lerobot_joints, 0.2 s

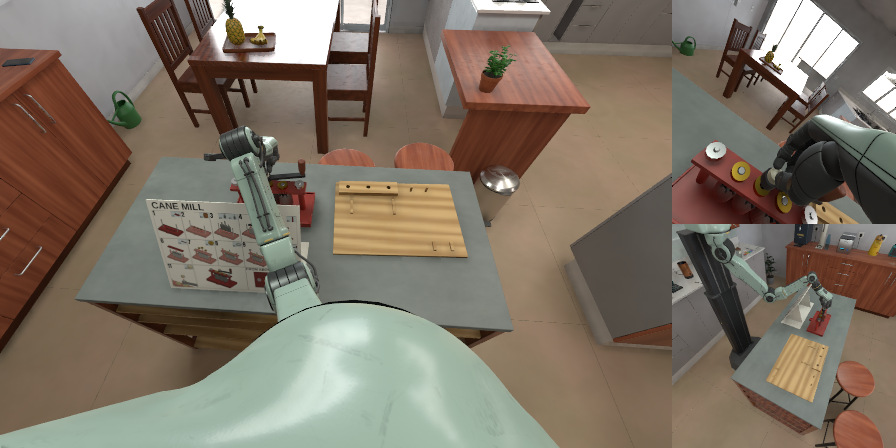R joints -34 34 88 -18 -85 23, 684 358 211, 8 1 -100, 99 12 8, 0, tips 18 50 146, 31 70 149, 7 63 147, -13 50 72. Torso joints 740. Base. Head 11 56. Camera 98 12 849, 55 11 -83, 19 -98 0
{"j1.pos": -34.4, "j2.pos": 34.1, "j3.pos": 88.2, "j4.pos": -17.6, "j5.pos": -84.5, "j6.pos": 23.1, "grip.pos": 0, "thumb_x.pos": 18.4, "thumb_y.pos": 49.7, "thumb_z.pos": 145.7, "index_x.pos": 30.6, "index_y.pos": 69.8, "index_z.pos": 149.4, "middle_x.pos": 7.0, "middle_y.pos": 62.8, "middle_z.pos": 146.6, "ring_x.pos": -13.5, "ring_y.pos": 49.6, "ring_z.pos": 72.2, "t1.pos": 740.2, "forward.pos": 0.0, "left.pos": 0.0, "turn_left.pos": 0.0, "pan.pos": 10.9, "tilt.pos": 55.9}

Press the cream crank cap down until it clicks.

{"j1.pos": -34.5, "j2.pos": 34.0, "j3.pos": 87.5, "j4.pos": -17.6, "j5.pos": -84.1, "j6.pos": 23.2, "grip.pos": 20, "thumb_x.pos": 19.4, "thumb_y.pos": 33.6, "thumb_z.pos": 148.7, "index_x.pos": 30.6, "index_y.pos": 76.3, "index_z.pos": 149.4, "middle_x.pos": 8.0, "middle_y.pos": 76.8, "middle_z.pos": 149.6, "ring_x.pos": -13.5, "ring_y.pos": 48.6, "ring_z.pos": 79.2, "t1.pos": 739.9, "forward.pos": -0.1, "left.pos": 0.0, "turn_left.pos": 0.0, "pan.pos": 10.9, "tilt.pos": 55.9}
